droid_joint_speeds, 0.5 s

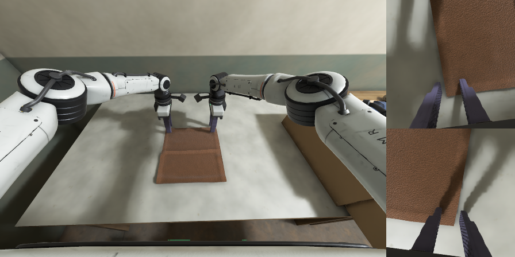R joints 90 3 -123 40 -63 69 -59, 609 -102 823, 0 0 -100, 100 2 0, 35. L joints 91 7 -122 45 115 -69 -56, 605 126 824, -1 0 -100, -100 -2 1, 35. Torso joints 369. Base. Head 0 49. Camera 149 0 1335, 66 0 -75, 0 -100 0

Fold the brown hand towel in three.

[-0.01, 0.00, 0.00, 0.00, 0.00, -0.01, 0.00, 0.73, -0.02, -0.01, 0.00, -0.01, -0.01, 0.01, 0.00, 0.72, 0.000, 0.000, 0.000, 0.000, 0.00, 0.00]
